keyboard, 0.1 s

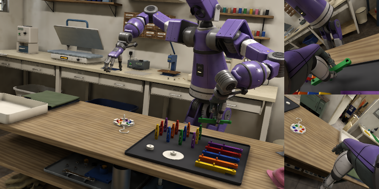R -144 268 1832, 0 100 0, -55 0 -83, 96, tips 15 -12 123, 21 106 124, 4 106 125, -13 107 122. L 372 374 1290, 1 100 0, -4 0 -100, 8, tips 15 -35 124, 24 -57 126, 6 -58 125, -10 -37 58. Base. Camera 489, 2 22 98, 100 -9 0

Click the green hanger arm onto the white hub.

L> a15 w5 q5 x8
